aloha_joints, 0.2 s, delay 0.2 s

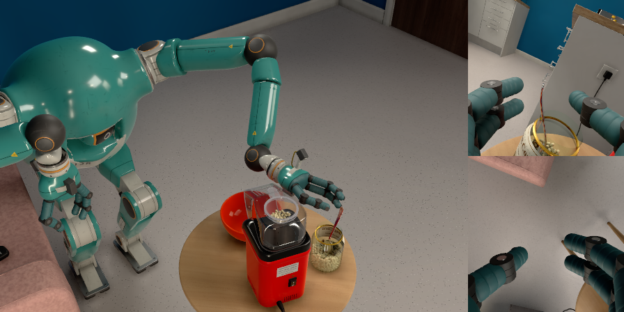R joints 140 77 -70 109 112 -104 -42, 501 -191 221, -5 -1 -100, -33 94 1, 34, tips 0 -26 145, 12 25 147, -12 25 147. L joints -38 139 51 100 -11 -64 -115, 753 348 156, 98 18 -3, 18 -92 34, 43, tips 0 31 146, 12 -29 147, -12 -29 147. Torso joints 142. Camera 1370 -345 1024, -65 44 -62, 57 82 -2
[-0.670, 2.431, 0.885, 1.753, -0.193, -1.110, -2.006, 0.34, 0.000, 0.031, 0.146, 0.012, -0.029, 0.147, -0.012, -0.029, 0.147, 2.440, 1.348, -1.223, 1.910, 1.963, -1.819, -0.740, 0.27, 0.000, -0.026, 0.145, 0.012, 0.025, 0.147, -0.012, 0.025, 0.147, 0.142]

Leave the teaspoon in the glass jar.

[-0.581, 2.215, 0.902, 2.026, -0.198, -1.164, -2.158, 0.39, 0.000, 0.034, 0.146, 0.012, -0.033, 0.147, -0.012, -0.033, 0.147, 2.438, 1.348, -1.224, 1.910, 1.961, -1.818, -0.742, 0.27, 0.000, -0.026, 0.145, 0.012, 0.025, 0.146, -0.012, 0.026, 0.147, 0.142]
